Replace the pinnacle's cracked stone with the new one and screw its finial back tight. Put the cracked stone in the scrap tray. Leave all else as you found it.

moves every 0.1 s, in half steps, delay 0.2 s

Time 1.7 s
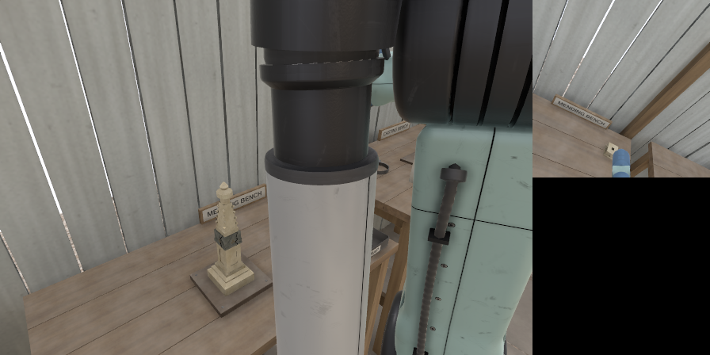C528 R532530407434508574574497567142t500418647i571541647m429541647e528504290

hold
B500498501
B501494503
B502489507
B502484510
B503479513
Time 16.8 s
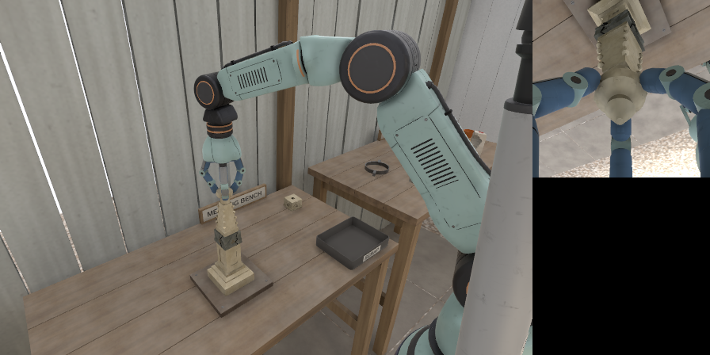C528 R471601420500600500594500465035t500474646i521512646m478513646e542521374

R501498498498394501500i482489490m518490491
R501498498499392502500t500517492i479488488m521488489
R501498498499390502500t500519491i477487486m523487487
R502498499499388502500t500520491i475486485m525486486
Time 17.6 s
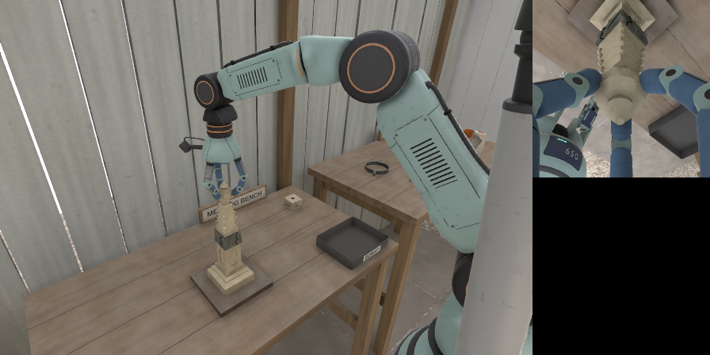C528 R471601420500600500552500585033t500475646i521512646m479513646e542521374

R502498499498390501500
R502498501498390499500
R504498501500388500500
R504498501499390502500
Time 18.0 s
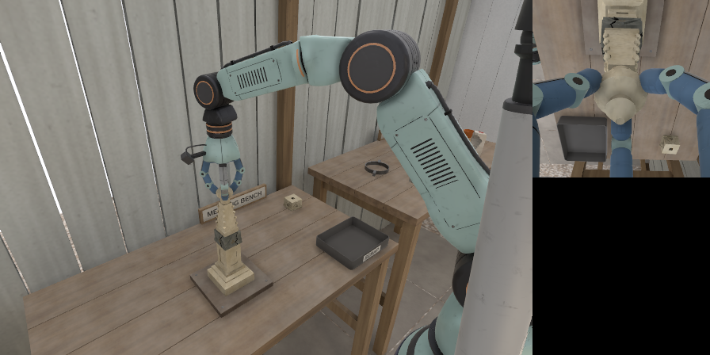C528 R471601420500600500472500596033t500475646i521512646m479513645e542521374

R504498501498390501500
R504498501498390501500
R502498501499390502500
R502498501500392500500
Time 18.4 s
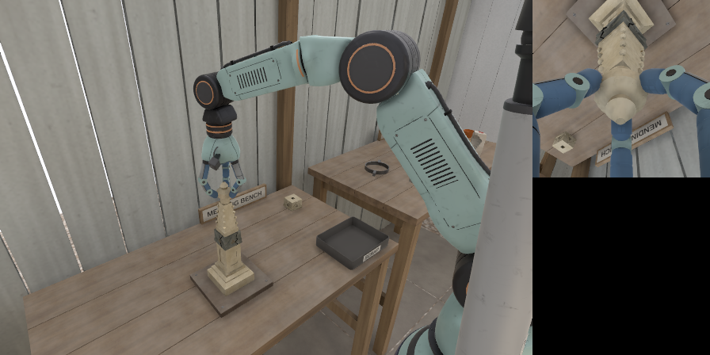C528 R471601420500600500410500543033t500475646i521512646m479513645e542521374

R502498501500390500500
R501498502499390502500
R501498502499390502500
R502498501500390500500
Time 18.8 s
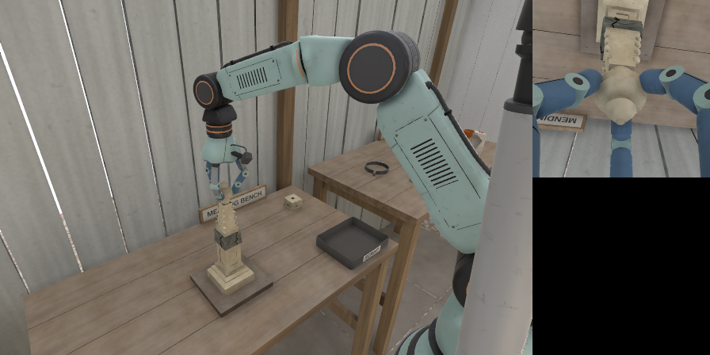C528 R471601420500600500408500462033t500475646i521512646m478513645e542521374

R501498502500390500500
R501498502498390499500
R502498501498388501500
R500498500499390502500
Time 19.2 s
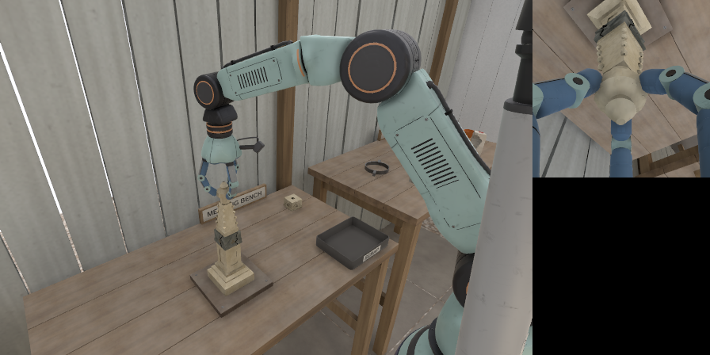C528 R471601420500600500466500406033t500475646i521512646m478513645e542520374

R500498500499392502500
R500498500500398500500
R500498500500434500500
hold
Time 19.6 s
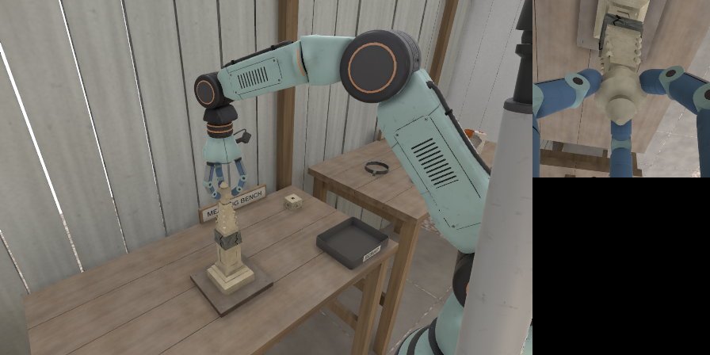C528 R471601420500600500547500412033t500475646i521512646m478512646e542520374

hold
hold
hold
hold
R501496498
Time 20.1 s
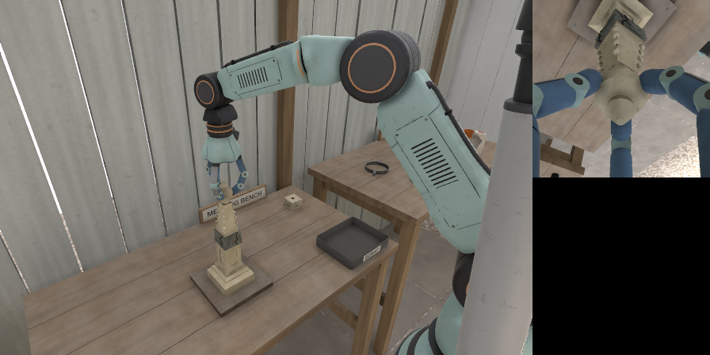C528 R471601420500600500570500429033t500475646i521512646m478513646e542520374

hold
hold
R500500500
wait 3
R501498498t500512495i484491492m515490493
R501496498t500502499i497498499m503498499
Rt500498500i501501500m499501500
R500498500500508500500t500497500i503502500m497502500
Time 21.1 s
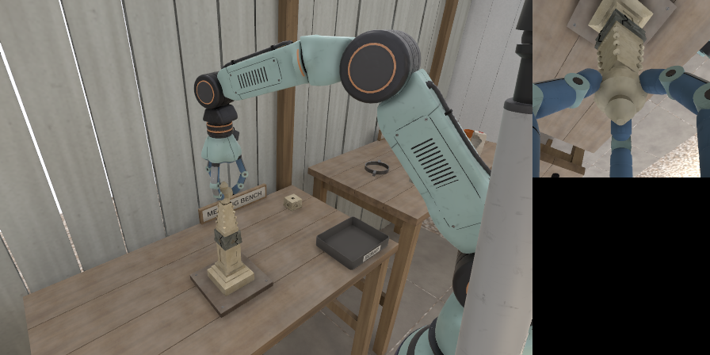C528 R471601420500600500570500429034t500475646i521512646m478512646e542520374

R500498500500548500500t500497500i503502500m497502500
R500498500501588498500
R500500500501606498500i503502500
R500502500501610498500t500499500m499501500
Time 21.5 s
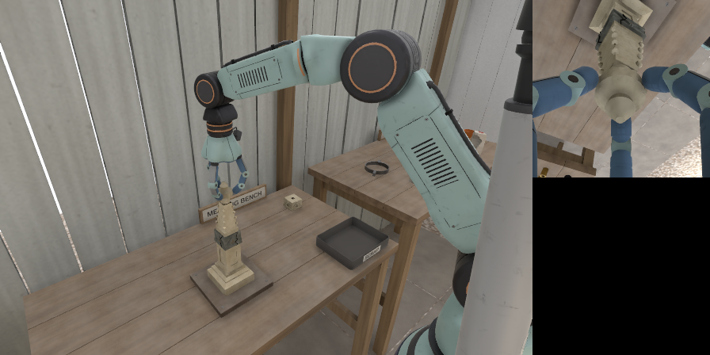C528 R471601420500600500558500418040t500471646i524514646m475514646e542520374

R500500500500610500500t500499500m499501500
R500500500500612500500
R500500500501612498500t500499500
R500502500501608498500
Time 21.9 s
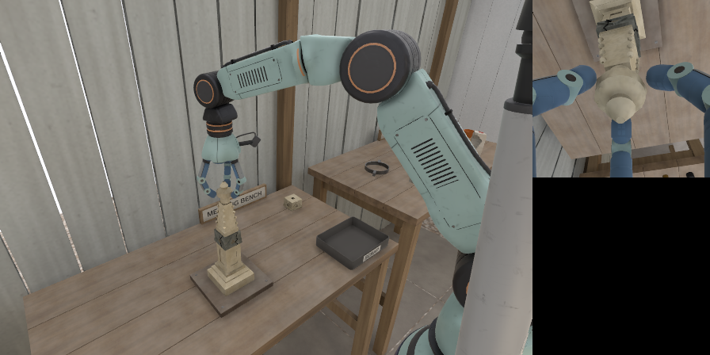C528 R471601420500600500481500402045t500470646i527515646m474515646e542520374

R500500500501608498500i501500500m499500500
R500500500501610498500
R500500500501610498500
R500500500500610500500
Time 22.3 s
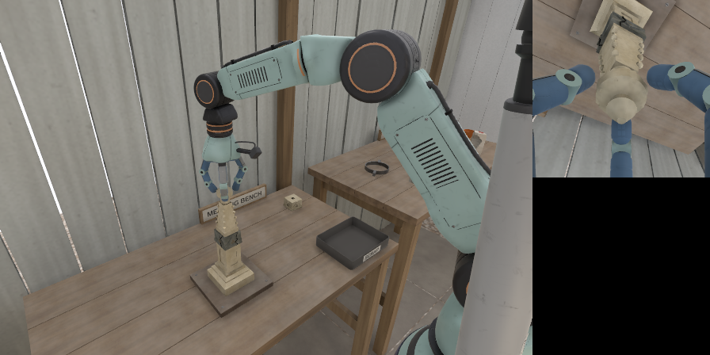C528 R471601420500600500414500448046t500469646i527516646m473516646e542520374

R500500500500610500500
R500500500501610498500
R500500500501608498500
R500500500501610498500
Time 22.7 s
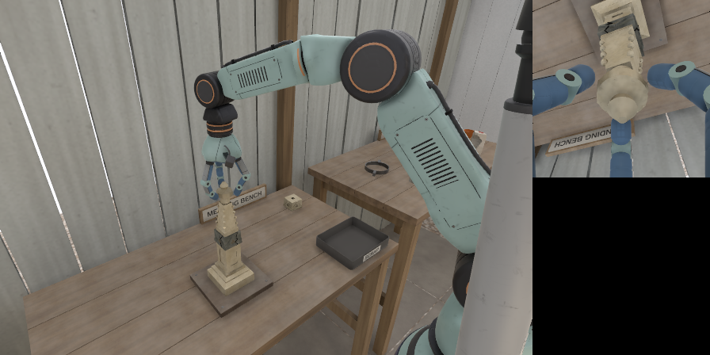C528 R471601420500600500404500529047t500469646i528515646m473516646e542520374

R500500500500610500500
R500500500502610501500
R500500500501610498500
R500500500501608498500
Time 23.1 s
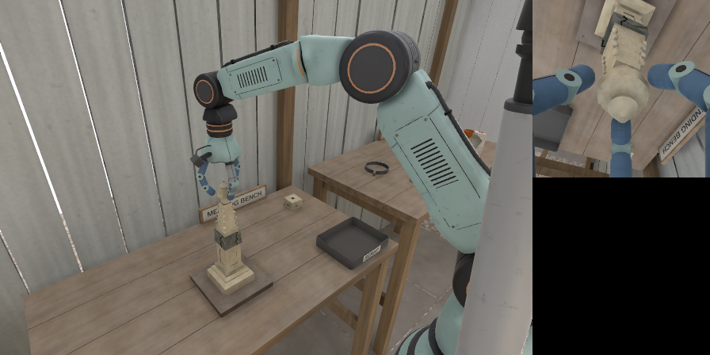C528 R471601420500600500457500590047t500469646i528515646m473516646e542521374

R500502500501610498500
R500500500501610498500
R500500500501610498500
R500500500502610501500
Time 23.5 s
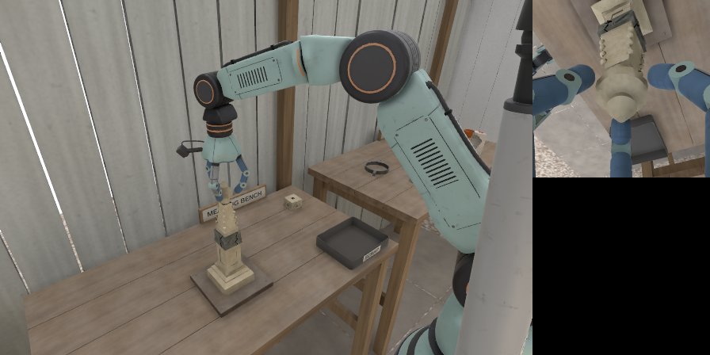C528 R471601420500600500538500593047t500469646i528515646m472516646e542521374

R500500500502610501500
R500500500501608498500
R500500500501610498500
R500500500501602498500
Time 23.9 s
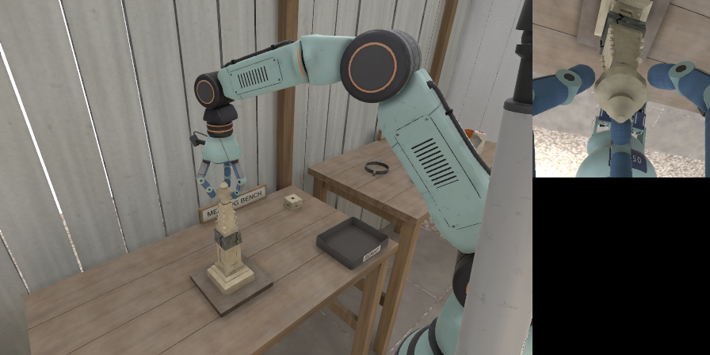C528 R471601420499600500594500534047t500469646i528515646m472516646e542520374

R500500500500564500500
hold
hold
hold
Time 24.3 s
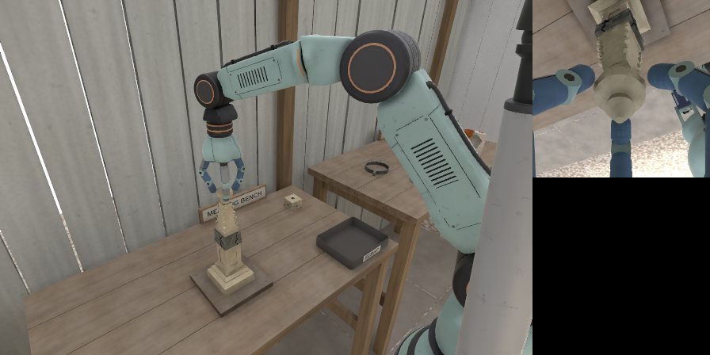C528 R471601420500600500594500467047t500469646i528515646m472516646e542520374

hold
hold
R500502500
hold
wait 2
